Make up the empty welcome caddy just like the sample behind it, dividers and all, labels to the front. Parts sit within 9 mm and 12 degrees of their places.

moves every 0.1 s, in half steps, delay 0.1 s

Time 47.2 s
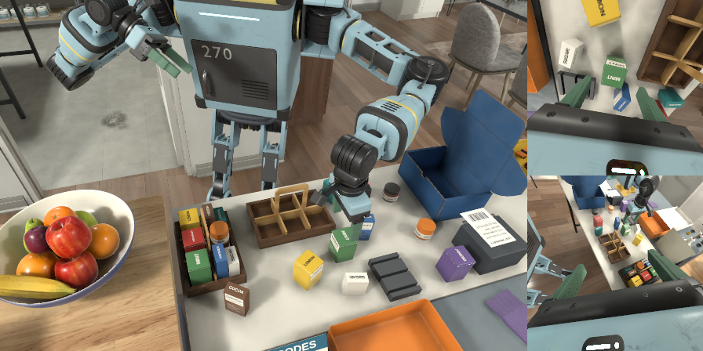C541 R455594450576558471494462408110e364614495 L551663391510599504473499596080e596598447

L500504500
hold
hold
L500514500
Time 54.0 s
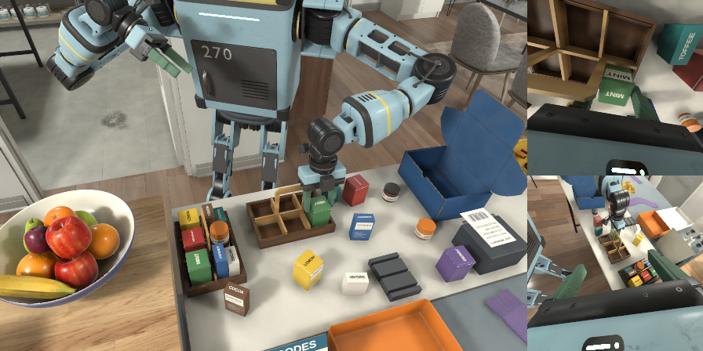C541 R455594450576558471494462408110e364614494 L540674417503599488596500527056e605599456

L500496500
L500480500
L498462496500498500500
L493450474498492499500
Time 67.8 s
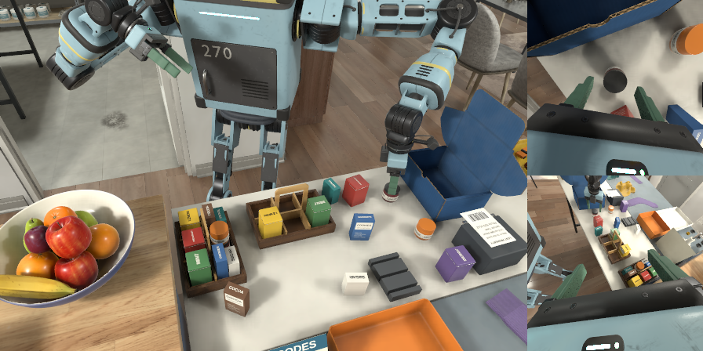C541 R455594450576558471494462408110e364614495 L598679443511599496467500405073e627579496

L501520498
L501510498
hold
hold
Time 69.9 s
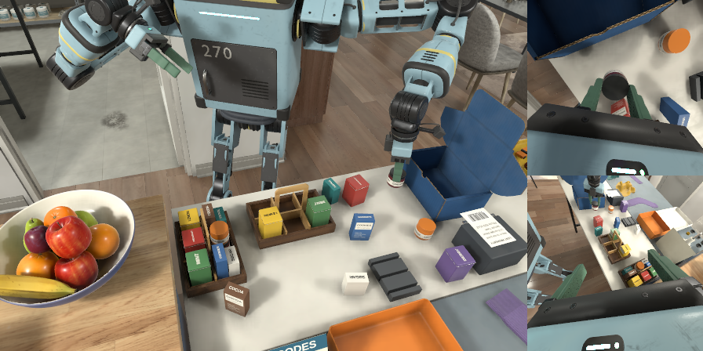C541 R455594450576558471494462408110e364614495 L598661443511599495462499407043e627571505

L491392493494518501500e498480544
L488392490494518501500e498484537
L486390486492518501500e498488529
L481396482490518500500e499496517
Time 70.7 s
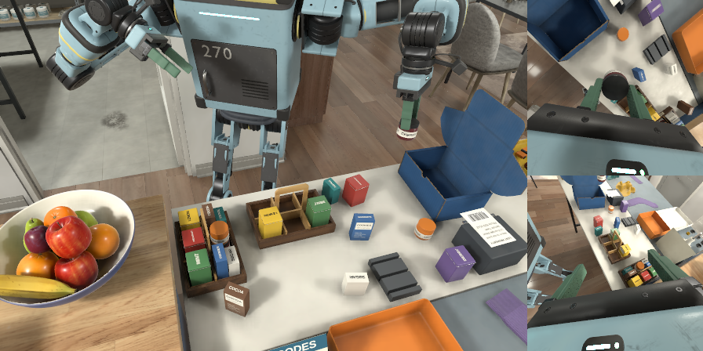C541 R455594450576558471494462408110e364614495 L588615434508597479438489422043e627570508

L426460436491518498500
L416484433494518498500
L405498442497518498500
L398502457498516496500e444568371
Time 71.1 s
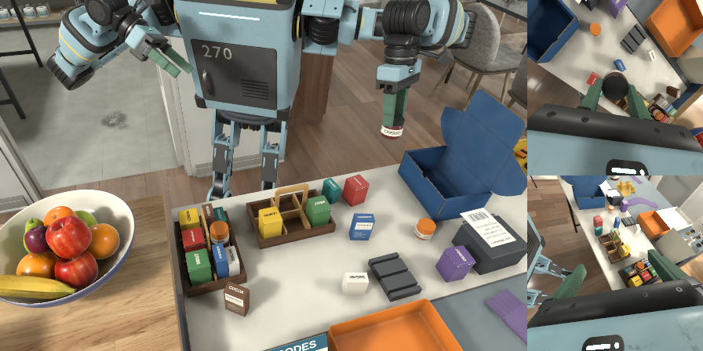C541 R455594450576558471494462408110e364614495 L573610422507596474429487431043e625581488

L392500478500516497500e438538389
L390498497502518497500e437510406
L392502516505518497500e440492421
L395504529507518498500e443476434
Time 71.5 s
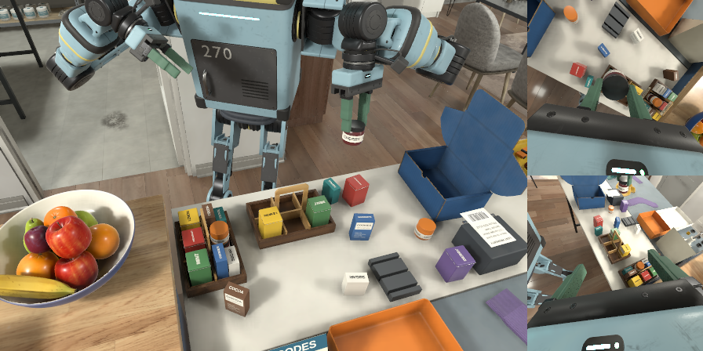C541 R455594450576558471494462408110e364614495 L549610418506597475420489441043e611590462

L402524537510518497500e448474446
L410544538510518497500e455476457
L428566535510518497500e467486471
L446588526511516499500e473512479
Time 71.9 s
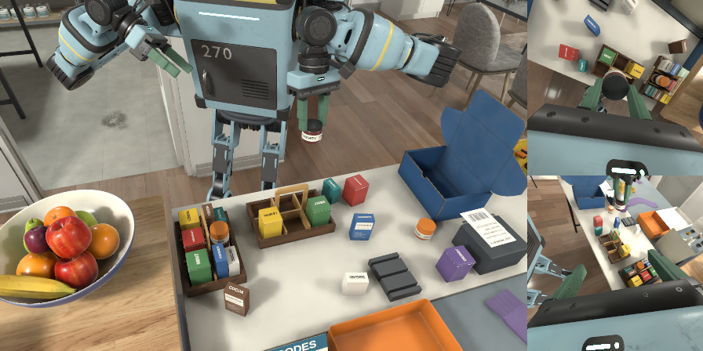C541 R455594450576558471494462408110e364614495 L527619427506598481412496453043e597585448

L461600520510516500500e481534485
L473608514508518499500e486548492
L480608509506518499500e491550498
R500496500500500500500 L485606506503516500500e493546502
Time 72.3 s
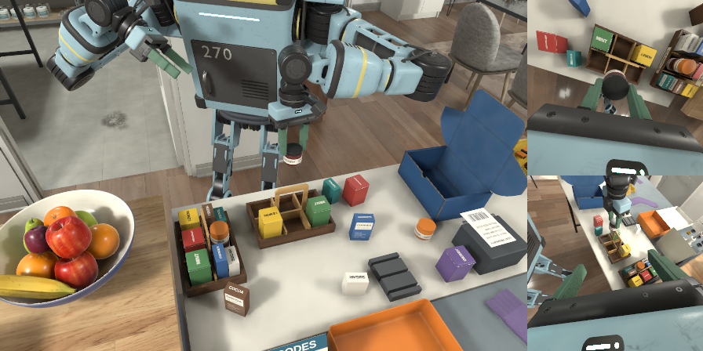C541 R455594450576558471494462408110e364614495 L520642430505599487406500465043e594594445

R500502500 L491608505503514500500e496548505
L496602502502510501500e498552509
L499582502500506500500e498544509
L500558500
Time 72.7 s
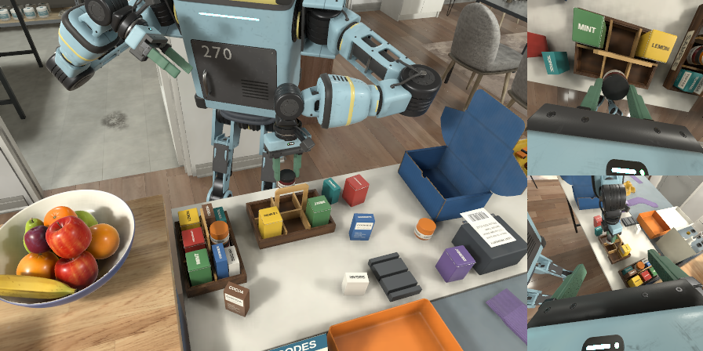C541 R455594450576558471494462408110e364614494 L518662431504599488404500472043e593602446

L500528500
hold
hold
hold
hold
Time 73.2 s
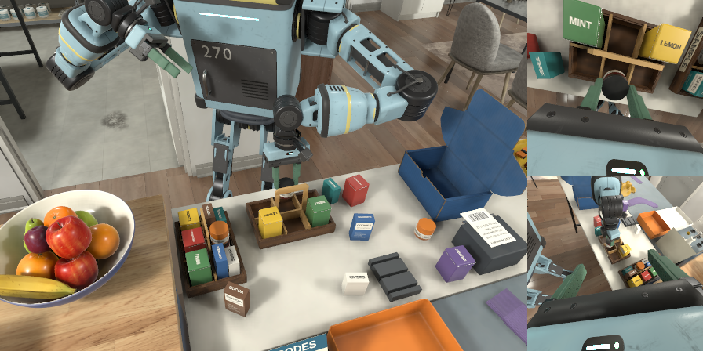C541 R455594450576558471494462408110e364614494 L518668431504599488404500473043e592606447

L503508487
L503520477502500501500
L502534481
L502542488502500501500
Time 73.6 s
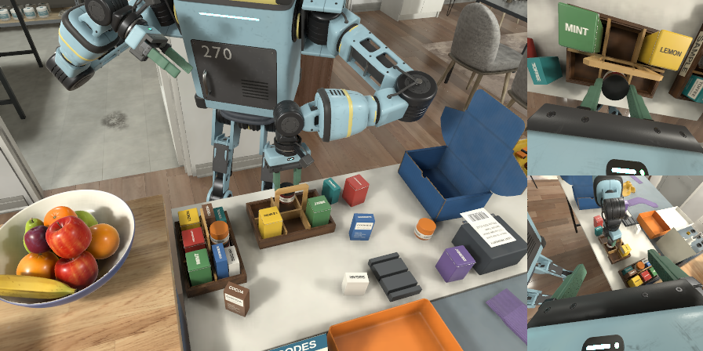C541 R455594450576558471494462408110e364614494 L519671428503599488404500473043e592607447

L502538494
L501532498
L500524500
L500518500
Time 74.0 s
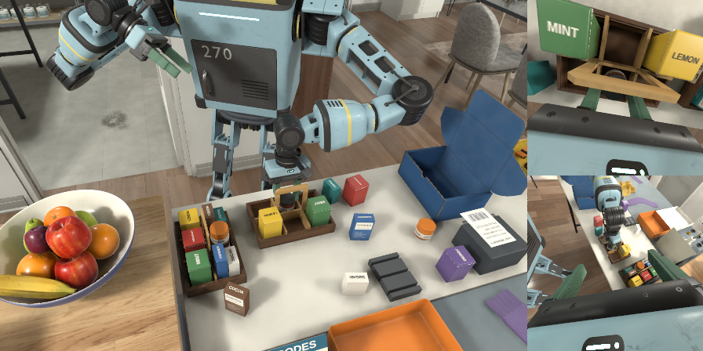C541 R455594450576558471494462408110e364614494 L519679427503599489404500473043e592610448

L500510500
hold
hold
hold
L500502500500500500510
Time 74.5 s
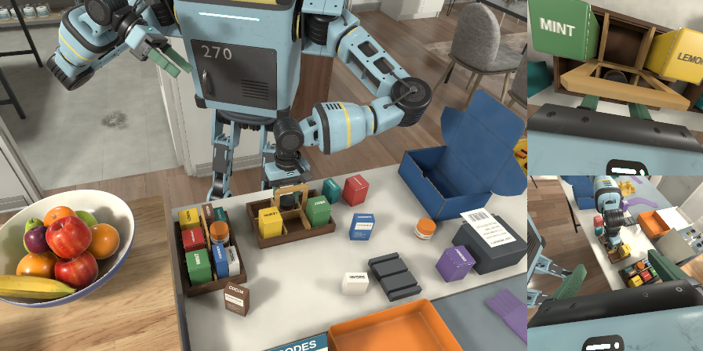C541 R455594450576558471494462408110e364614494 L519681427503599489404500472043e591611448

L500502500500500500508
hold
hold
L502490501
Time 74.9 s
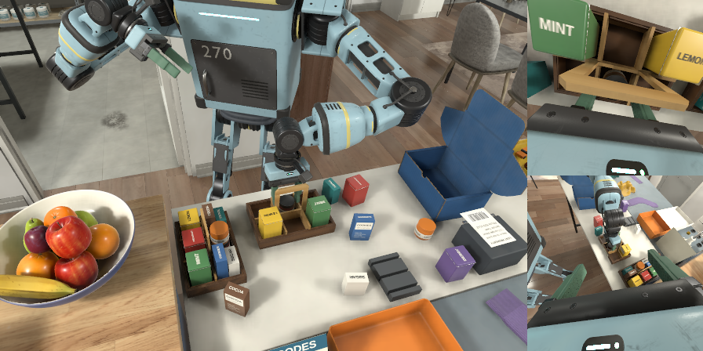C541 R455594450576558471494462408110e364614494 L519681427503599489404500473053e591611448

L500470500
L498442499
L500416500
L503406500500504500500e511454493
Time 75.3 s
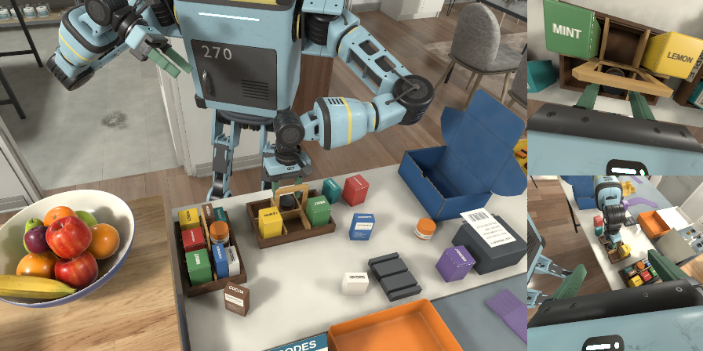C541 R455594450576558471494462408110e364614494 L519671427503599489404500473051e593607447

L507410498501510498500
L514430496502520497500
L519462492502530497500
L520482491502536497500
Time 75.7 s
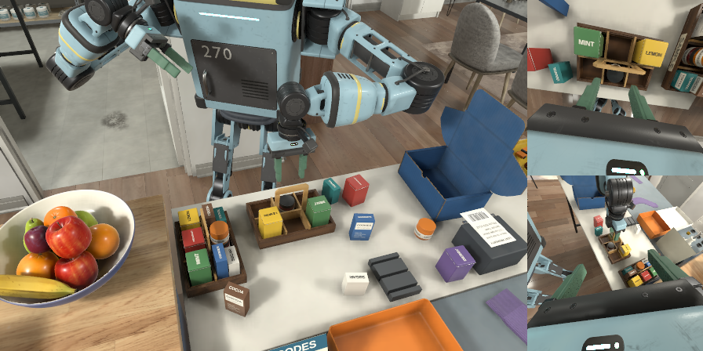C541 R455594450576558471494462408110e364614494 L521654426503599489401501484051e596599448

L520490491501538496500
L519492489501536496500
L517496491501536496500
L519496492501538496503
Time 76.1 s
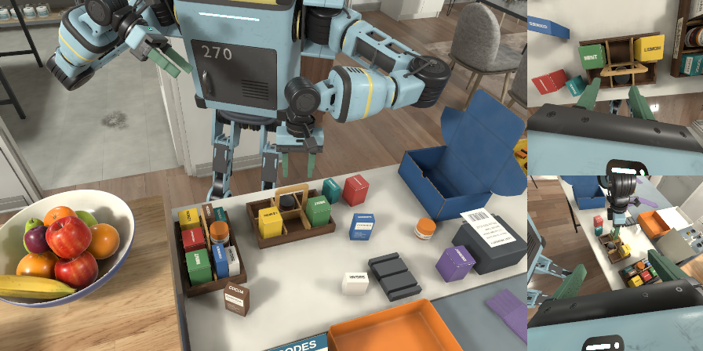C541 R455594450576558471494462408110e364614494 L525652424503599489401504512051e599597450

L519496492500538497500
L520498491500536497505
L520498491500536497500
L519498492501536496507
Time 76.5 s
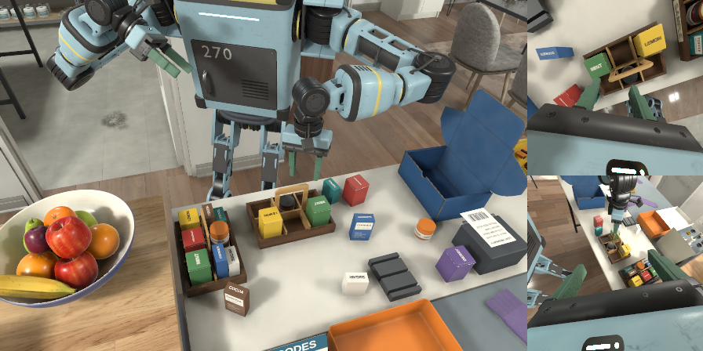C541 R455594450576558471494462408110e364614494 L530651422502599489409506540051e602595453

L517498491499536494500
L517500491498538496507e510488510
L520500491500538497500
L520498491500536497500
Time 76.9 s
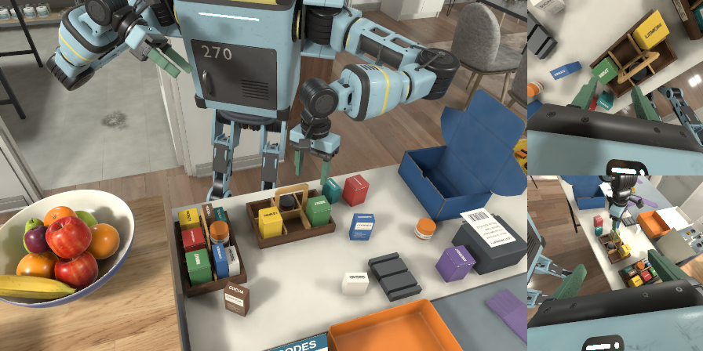C541 R455594450576558471494462408110e364614495 L534651420502599488424509564061e605593455

L519502492501536496500
L519500492499536494504
L519500492499536494500
L519500492501538496500
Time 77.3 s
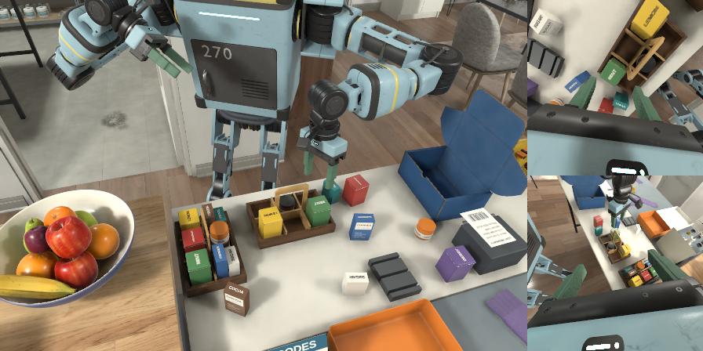C541 R455594450576558471494462408110e364614495 L538651419502599488442511581065e607593457

L520500491501538496500
L520500491501536496504
L519502492501536496500
L519502492501536496500
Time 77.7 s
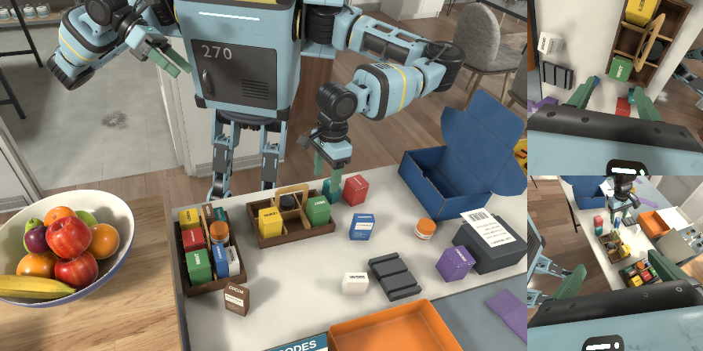C541 R455594450576558471494462408110e364614495 L542651416501599488471512595069e610592460

L519502492501536496500
L517502491501538496504
L519502492502538497500
L520502491502536497500
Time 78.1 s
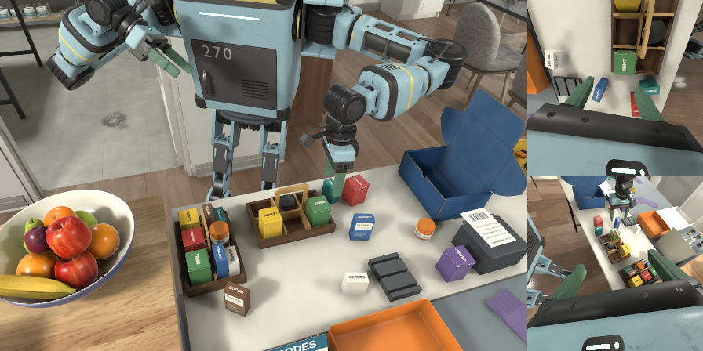C541 R455594450576558471494462408110e364614495 L546651415501599489500511599073e611592462

L519502492502536497500
L519502492501536496504
L519502492501536496500
L519504492504536495500
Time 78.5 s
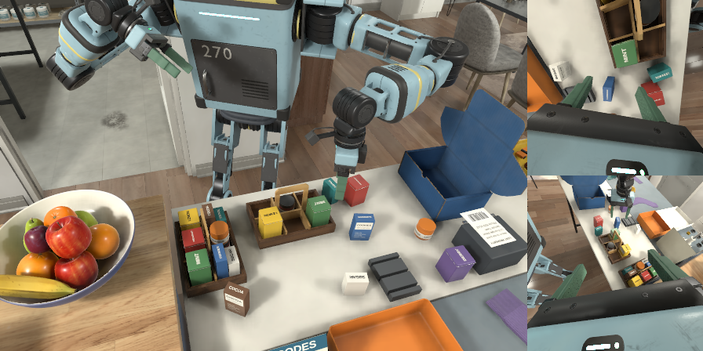C541 R455594450576558471494462408110e364614495 L550652413500600490525509596077e612591464

L519504492504538495500
L519504492502538497503e505492507
L518504494504536498500
L519504492504536498500
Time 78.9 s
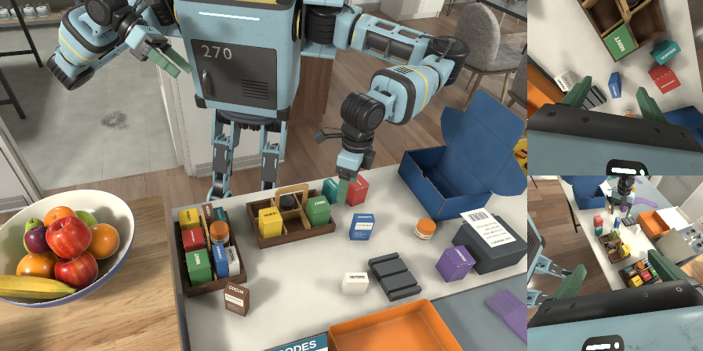C541 R455594450576558471494462408110e364614495 L555653411500600493554506584080e613590465

L519508492502536497500
L517506491502536497500
L518506494504538498500
L518508494504538498500
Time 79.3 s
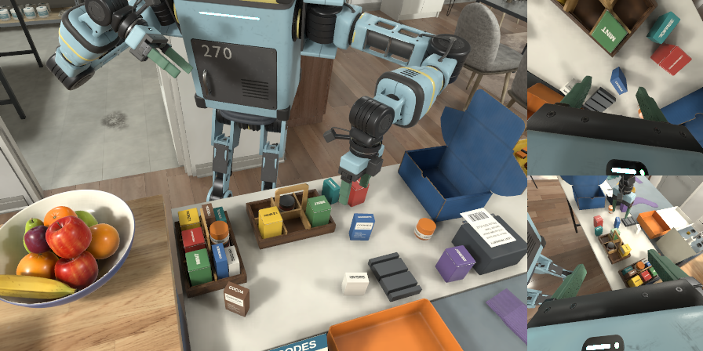C541 R455594450576558471494462408110e364614495 L559654409500600495573503568080e614591466

L518508494502536497500
L512506494501528498500
L507504498
hold
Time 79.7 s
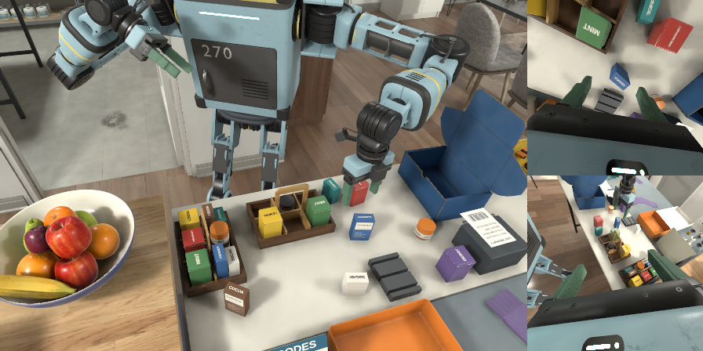C541 R455594450576558471494462408110e364614495 L562656408500600497589501546080e614591466

L500500500500500500500
hold
hold
L505504497503516500500
L513510493503532500500
